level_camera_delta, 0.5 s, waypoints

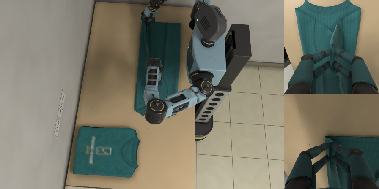R 53 1596 1212, -25 97 2, 96 25 -9, 3, tips 19 -13 129, 19 6 127, -19 7 128, -19 -12 129. L 90 1526 711, 6 100 -1, -99 6 8, 1, tips 19 11 128, 19 -6 127, -19 -7 128, -19 9 128. Base. Camera 1651, 1 92 38, 100 -1 0

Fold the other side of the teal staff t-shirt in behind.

R510511499500500508497t500521489i500474483m500473482r500533479 L532538497500500498499t500482491i500526483m500528482r500471481 B500500500
